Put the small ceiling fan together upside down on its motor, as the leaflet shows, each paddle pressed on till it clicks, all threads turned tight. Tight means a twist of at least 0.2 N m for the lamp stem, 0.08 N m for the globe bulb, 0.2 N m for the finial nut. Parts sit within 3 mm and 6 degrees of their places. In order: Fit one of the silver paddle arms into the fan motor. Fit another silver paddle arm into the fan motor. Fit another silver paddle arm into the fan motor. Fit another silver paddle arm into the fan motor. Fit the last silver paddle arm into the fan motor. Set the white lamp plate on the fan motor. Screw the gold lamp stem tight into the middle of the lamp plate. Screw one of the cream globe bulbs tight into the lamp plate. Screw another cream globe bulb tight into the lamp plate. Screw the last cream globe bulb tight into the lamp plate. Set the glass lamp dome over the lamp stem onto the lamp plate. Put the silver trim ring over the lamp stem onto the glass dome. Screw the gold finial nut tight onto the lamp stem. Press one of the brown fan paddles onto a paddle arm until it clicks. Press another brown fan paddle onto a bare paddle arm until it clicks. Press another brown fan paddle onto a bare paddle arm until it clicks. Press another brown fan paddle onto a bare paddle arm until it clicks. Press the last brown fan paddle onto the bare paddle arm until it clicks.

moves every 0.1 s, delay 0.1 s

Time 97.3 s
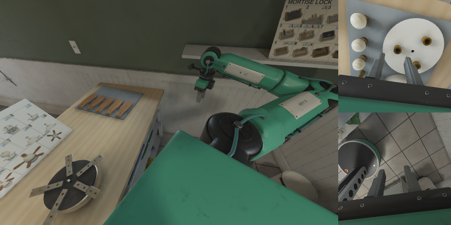C545 R541596366500600500560500580038e621558321 L293637160500600500401500516040e371539129 E445545

hold
hold
hold
hold
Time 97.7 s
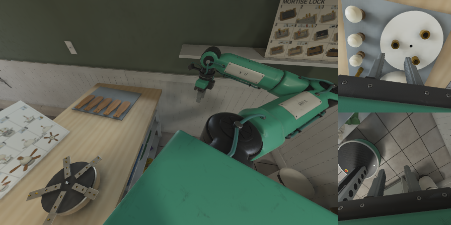C545 R541596366500600500560500580038e621558319 L293637159500600500401500516040e370539129 E445545

hold
E504500
E522500
E549500
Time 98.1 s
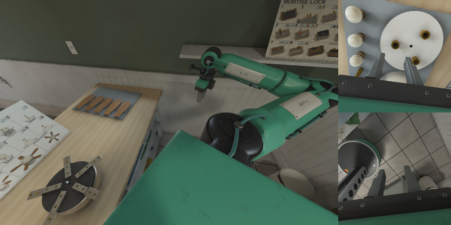C545 R543596365500600500561500579038e622558318 L292637162500600500401500516040e369539131 E446545

E581500
E611500
E635500
E650500
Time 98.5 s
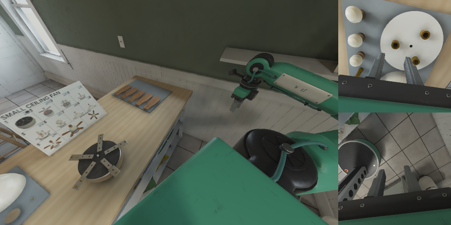C545 R589596340500600500585500553038e647558268 L283637238500600500413500550040e344539182 E466545

E657500
E654500
E643500
E624500
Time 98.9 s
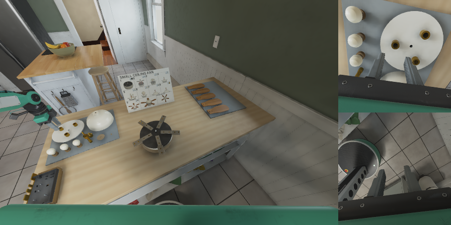C545 R641596257500600500599500488038e641558165 L338637368500600500464500593040e350539286 E505545

E597500
E564500
hold
hold
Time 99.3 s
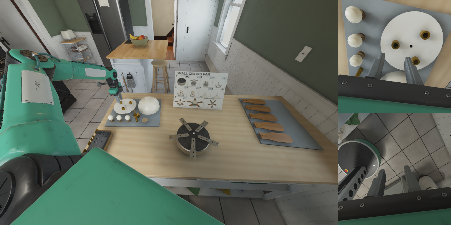C545 R642596197500600500586500450038e606558112 L408637419500600500504500600040e387539339 E528545

hold
hold
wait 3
L501511499e507502505
L501523499e514505511
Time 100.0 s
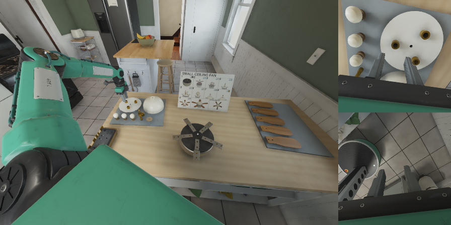C545 R641596193500600500585500447038e602558109 L413637422500600500506500600040e390539342 E530545

L502527499e516505511
L502524499e519502512
L501513499e515498508
hold
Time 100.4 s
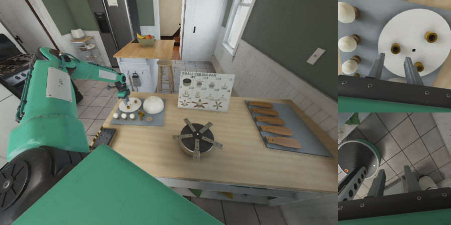C545 R641596193500600500585500447038e602558109 L414648422500600500507500600040e398540347 E530545

hold
L499499498
hold
hold
